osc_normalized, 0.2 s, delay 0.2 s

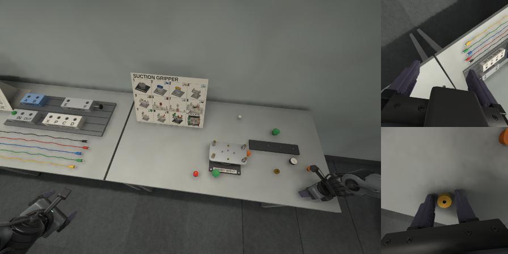R 185 -598 15, 0 0 -100, 17 -98 0, 40. L 348 423 243, 41 24 -88, 73 49 47, 94. Base. Camera 224 -14 849, 47 -11 -87, -22 -98 0

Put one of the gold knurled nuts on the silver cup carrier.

[0.000, 0.000, 0.000, 0.000, 0.000, 0.000, 1.00, 0.000, 0.000, 0.000, 0.000, 0.000, 0.000, -1.00, 0.000, 0.000, 0.000]
